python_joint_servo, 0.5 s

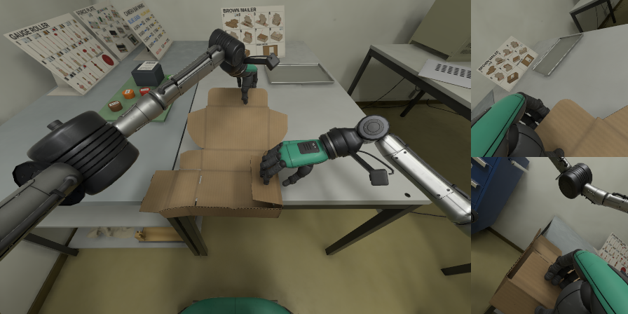R joints 39 50 -28 112 103 -73 -56, 443 -107 809, -1 32 -95, -2 95 32, 40, tips 15 19 124, 21 74 125, 4 74 125, -13 75 122, -27 77 109. L joints 90 3 -59 52 44 -60 21, 744 -45 878, 13 -6 -99, -92 37 -14, 40, tips 15 -20 124, 21 -75 125, 4 -75 125, -12 -75 121, -28 -77 109. Torso joints 151. Base. Head 0 34. Camera 195 1 1186, 66 0 -75, 0 -100 0
right.servo_j([0.689, 0.870, -0.487, 1.951, 1.795, -1.268, -0.983])
right.gripper.move(0.040)
right.move_thumb(0.015, 0.019, 0.124)
right.move_index(0.021, 0.074, 0.125)
right.move_middle(0.004, 0.074, 0.125)
right.move_ring(-0.013, 0.075, 0.122)
right.move_little(-0.027, 0.077, 0.109)
left.servo_j([1.563, 0.052, -1.029, 0.904, 0.764, -1.054, 0.374])
left.gripper.move(0.040)
left.move_thumb(0.015, -0.020, 0.124)
left.move_index(0.021, -0.075, 0.125)
left.move_middle(0.004, -0.075, 0.125)
left.move_ring(-0.012, -0.075, 0.121)
left.move_little(-0.028, -0.077, 0.109)
torso.move(0.151)
base.move(0.000, 0.000, 0.000)
head.move(-0.002, 0.601)

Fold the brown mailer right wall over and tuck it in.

right.servo_j([0.687, 0.871, -0.487, 1.951, 1.796, -1.268, -0.984])
right.move_middle(0.005, 0.074, 0.125)
left.servo_j([1.558, 0.058, -1.028, 0.915, 0.764, -1.059, 0.376])
left.move_index(0.021, -0.074, 0.125)
left.move_little(-0.028, -0.076, 0.109)
